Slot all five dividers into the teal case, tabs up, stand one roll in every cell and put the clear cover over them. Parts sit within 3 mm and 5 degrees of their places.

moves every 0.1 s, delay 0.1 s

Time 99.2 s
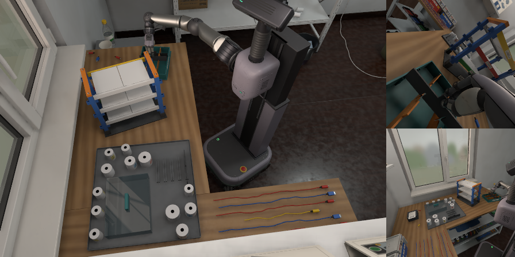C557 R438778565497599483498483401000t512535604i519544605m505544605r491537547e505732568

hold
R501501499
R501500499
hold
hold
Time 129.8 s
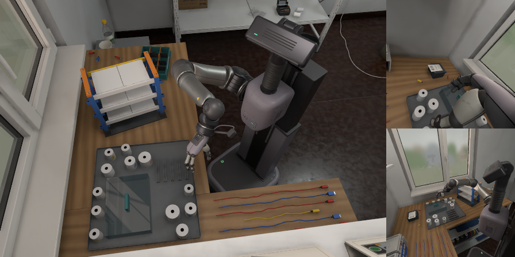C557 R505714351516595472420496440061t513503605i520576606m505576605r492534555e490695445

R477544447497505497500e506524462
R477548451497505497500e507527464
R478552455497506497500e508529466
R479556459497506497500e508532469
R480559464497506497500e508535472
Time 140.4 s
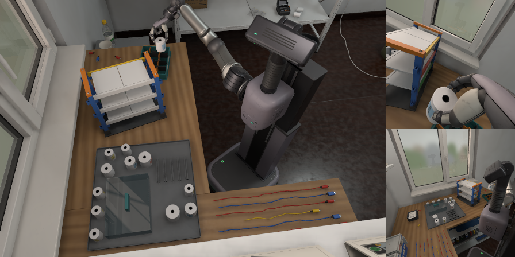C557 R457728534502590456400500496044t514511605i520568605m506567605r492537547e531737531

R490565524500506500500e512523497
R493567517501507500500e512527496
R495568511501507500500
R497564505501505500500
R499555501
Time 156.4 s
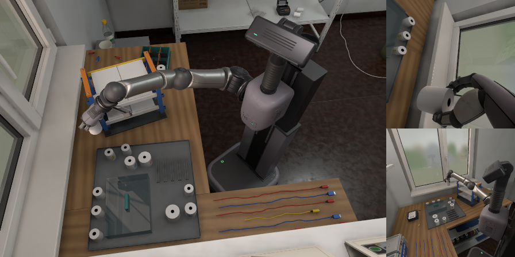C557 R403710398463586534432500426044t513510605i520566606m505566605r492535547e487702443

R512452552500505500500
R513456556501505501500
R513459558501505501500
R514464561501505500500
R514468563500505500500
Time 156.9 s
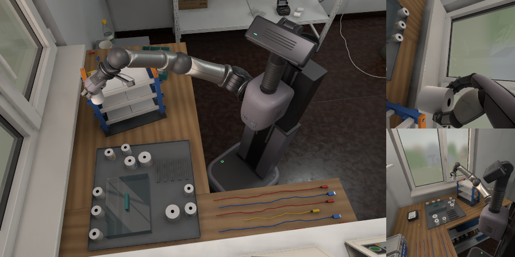C557 R408691421465586537427500431044t513510605i520566606m505566605r492535547e487695458

R514472564500504500500
R514475566500504500500e504500540
R515479567500504500500e504502538
R515482567500504500500
R515486568500504500500
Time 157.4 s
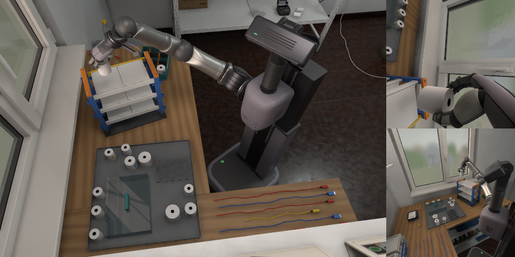C557 R413681449467586539423500436044t513510605i520566606m505566605r492535547e488693475

R515488569501504500500
R515492569501504500500
R515494569500504499500
R515497569500504499500
R515498569500504500500
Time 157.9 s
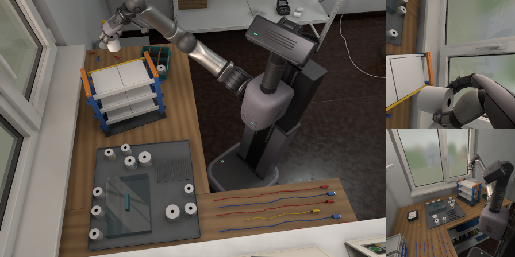C557 R418677478469586541420500440044t513510605i520566606m505566605r492535547e492695491

R515501569500504500500e509512526
R515503569
R515506569500503500500
R515508569501503500500
R515511568501504500500
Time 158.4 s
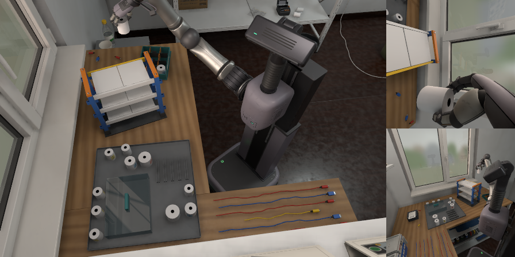C557 R424678508471586542417500444044t513510605i520566606m505566605r492535547e497699502

R514514567
R514518566500503500500
R514521565500503500500
R513525564501503500500t500518497m500491498r500501499
R513529562501503500500
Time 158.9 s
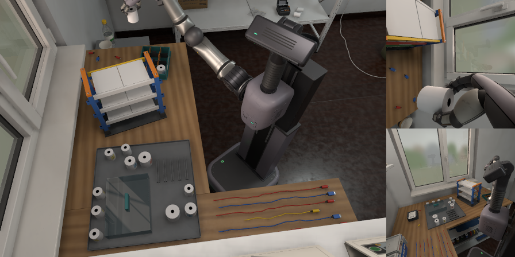C557 R430686536473586543415500448044t513510605i520566606m505566605r492535547e501703510

R512533560501503500500
R512536558500503500500
R512540555500503500500
R511544552501503500500
R511549548
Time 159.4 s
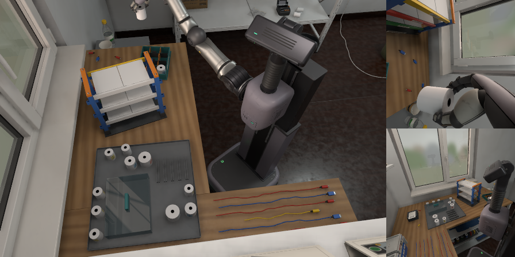C557 R435701562475586544413499451044t512510604i520566606m505566605r492536546e505708515

R509552545501503500500
R508556540
R508559535500503500500
R507562529
R506564525501502500500e506531508
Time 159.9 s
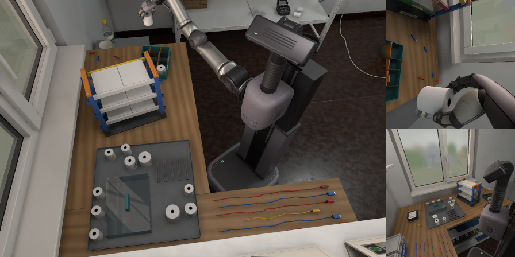C557 R438724580476586545411499454044t512510604i520566606m505566605r492536546e507716519

R504566520501502500500e513536512
R505567516501503500500
R506567511
R505567505500502500500
R502560500
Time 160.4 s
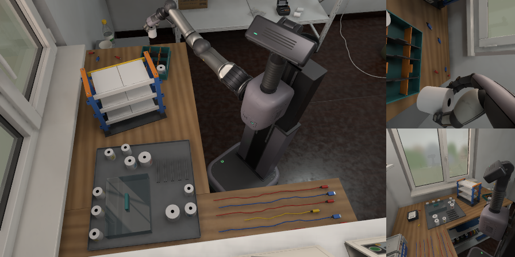C557 R440752588478586547410500457044t512510604i520566606m505566605r492536546e512731523

R500549498
R500534497
R501522497
R501511498
hold
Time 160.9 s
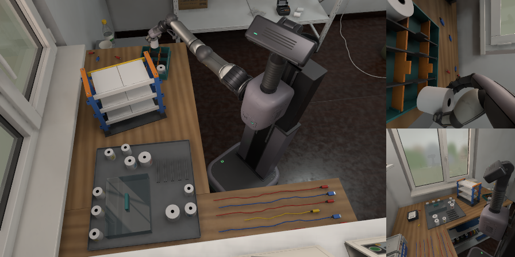C557 R440770589478586547410500457044t512510604i520566606m505566605r492536546e516742524

hold
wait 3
R500499497t502519497
hold
R500499497
hold
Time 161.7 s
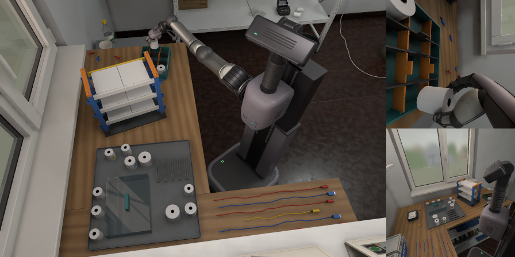C557 R440771588478586547410500457044t512510604i520566606m505566605r492536546e516743524

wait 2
R501499498499500500500
R501499498499500499500
R500500498499500499500
R500501498
R500503498
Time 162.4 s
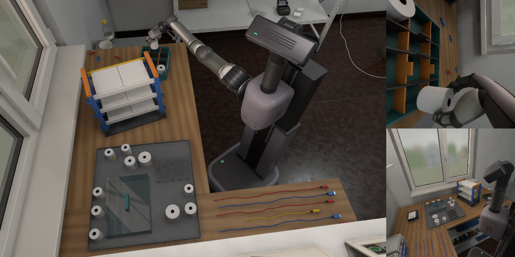C557 R440771588479586546410500457044t513510604i520566606m505566605r492536546e515742524

R501505498
R501506498
R501506497
R500506497
R500506497
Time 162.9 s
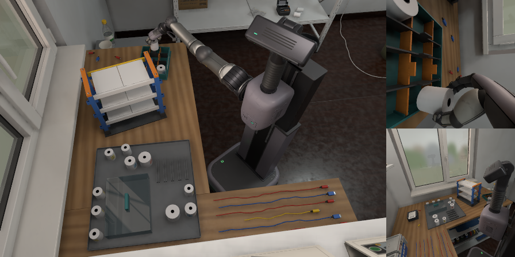C557 R440773588479587545410500457044t513510604i520566606m505566605r492536546e516743524

R500506498
R501506498
R501506498e502499502
R501506498
R501506499
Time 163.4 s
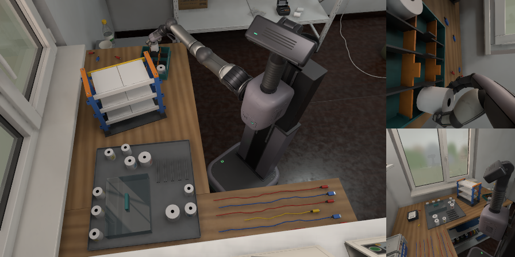C557 R439777588479587545410500457044t513510604i520566606m505566605r492536546e516744523

R501506499
R500506498
R500506498
R500506498
R501506498
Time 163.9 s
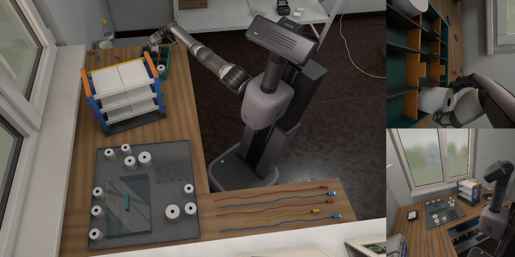C557 R439780588479587545410500457044t513510604i520566606m505566605r492536546e517744524

R501506498
R501506498
R501506498
R501506498
R501506499
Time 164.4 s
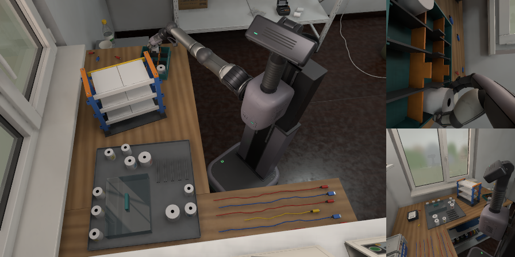C557 R439783588479587545410500457044t513510604i520566606m505566605r492536546e516745523

R501506499
R500505498
R500503498
hold
hold
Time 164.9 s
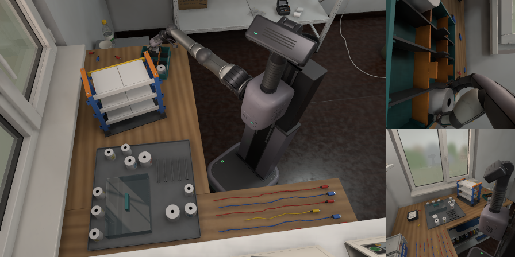C557 R439786588479587545410500457044t513510604i520566606m505566605r492536546e516745523

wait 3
Rt500510499i500495499m500495499
R501498498t500501500i500499500m500499500
Rt500499500i500501500m500501500
Rt500498500i500503500m500503500
Rt500497500i500504500m500504500
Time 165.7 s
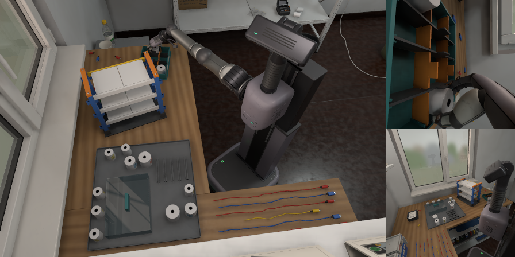C557 R440786588479587545410500457047t513508605i520567606m505567605r492536546e516745523

Rt500496500i500506500m500506500r500499502
Rt500497500r500499504
R500497499t500499500r500499504
R500489499r500499505
R500476498r500499505
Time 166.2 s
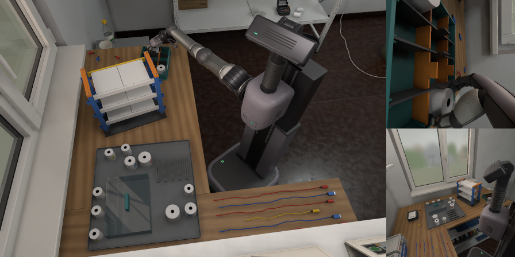C557 R440785588479587545410500457057t512504605i520574606m505574605r492535550e516745523

R500459498499501500500r500499504
R500444498498503499500
R500434496497506499500r500500501
R500430494496508498500
R500428491495509498500t500501500
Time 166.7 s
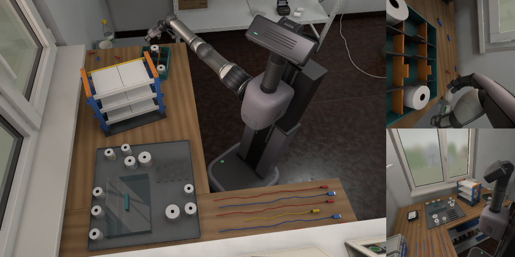C557 R440766587481588544408500461057t512504605i520574606m505574605r492534555e517740525

R500428488495509498500
R501429483495510498500e482471492
R501431479495510498500e479472488
R502432475494510498500e479471486
R502434471494510498500e480470484
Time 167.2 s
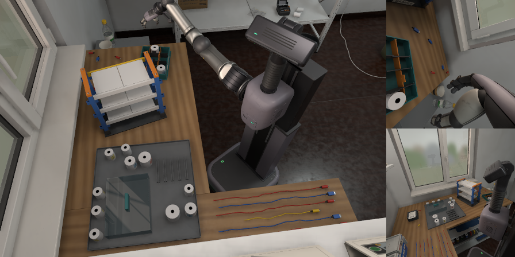C557 R440737582489592539404500474056t512505604i520574606m505574605r492534555e512727523

R503436467494510499500
R503438463494510499500
R503440459494511499500
R503442456494511499500e491473487
R502446452494511499500
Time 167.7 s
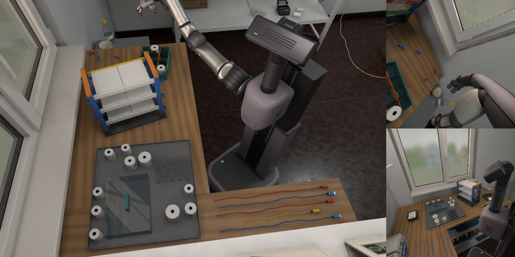C557 R441711567496595531401500488056t512505604i520574606m505574605r492534555e504716517

R502450449494510499500
R501455445494510500500
R500458442494510500500
R499463439493511500500
R498466438493511500500e495481486
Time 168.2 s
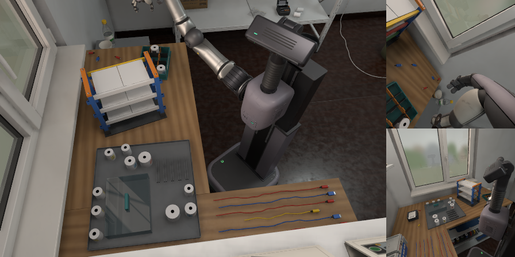C557 R441691545501597523400500503056t512505604i520574606m505574605r492534555e501707512

R496471438493510501500e501482491
R496476441494510501500e505480495
R496481441493510501500e506481495
R494484438493510501500e504480492
R492487434493511502500e501481488
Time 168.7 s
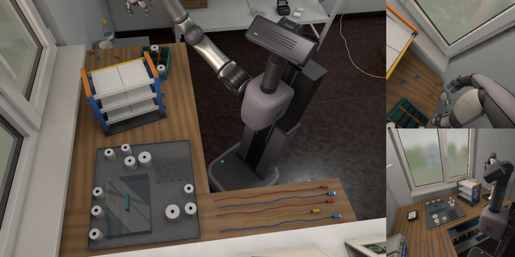C557 R440680520503599514402500518056t512505604i520574606m505574605r492534555e501699508

R490490431493511502500e497482483
R488494430492511502500
R487497430492511502500
R485500431493512503500
R484503431493512503500
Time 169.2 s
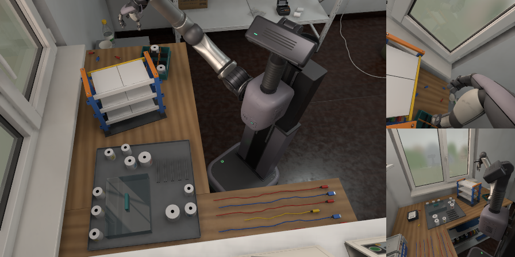C557 R435677491501600503406500534056t512505604i520574606m505574605r492534555e500692501

R483506431493511503500
R482510432493511503500
R481514434493511504500
R480518435494511504500e491493467
R479522437494511504500e492494467
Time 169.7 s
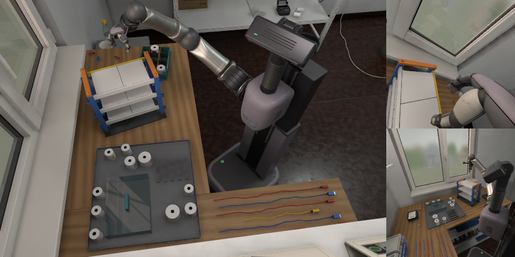C557 R427681462497600494413500549056t512505604i520574606m505574605r492534555e496687487

R479526439494511504500e491498465
R479530441494511504500
R478535443494511504500
R478539446494511505500
R479543449495510505500
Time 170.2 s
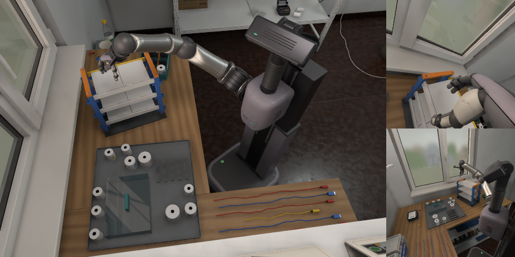C557 R417693437490599487422500563056t512505604i520574606m505574605r492534555e492687472

R480546453495510505500
R480549456495510505500
R481553460495510505500e489525470
R483556463496510505500
R485559467496510505500
